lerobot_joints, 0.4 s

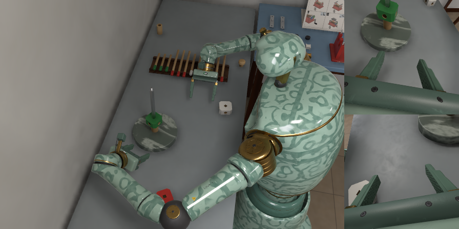R joints 66 55 -62 108 -88 78 -91, 453 -135 73, -20 75 -63, 97 26 1, 91. L joints 84 64 -70 83 -77 98 -115, 532 292 142, -9 -78 -61, -99 13 -1, 66. Torso joints 193. Base. Camera 88 863 1232, 29 -56 -77, -89 -45 -1
{"right_j1.pos": 65.5, "right_j2.pos": 55.2, "right_j3.pos": -62.1, "right_j4.pos": 107.6, "right_j5.pos": -88.0, "right_j6.pos": 77.7, "right_j7.pos": -90.6, "right_grip.pos": 82, "left_j1.pos": 84.0, "left_j2.pos": 64.3, "left_j3.pos": -70.4, "left_j4.pos": 82.6, "left_j5.pos": -77.1, "left_j6.pos": 97.9, "left_j7.pos": -115.2, "left_grip.pos": 60, "t1.pos": 193.0, "forward.pos": 0.0, "left.pos": 0.0, "turn_left.pos": 0.0}

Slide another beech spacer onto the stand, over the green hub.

{"right_j1.pos": 60.2, "right_j2.pos": 67.3, "right_j3.pos": -61.9, "right_j4.pos": 113.7, "right_j5.pos": -82.8, "right_j6.pos": 82.2, "right_j7.pos": -105.4, "right_grip.pos": 82, "left_j1.pos": 76.3, "left_j2.pos": 75.3, "left_j3.pos": -71.1, "left_j4.pos": 77.2, "left_j5.pos": -74.1, "left_j6.pos": 101.2, "left_j7.pos": -130.8, "left_grip.pos": 60, "t1.pos": 193.0, "forward.pos": -0.1, "left.pos": 0.0, "turn_left.pos": 0.0}
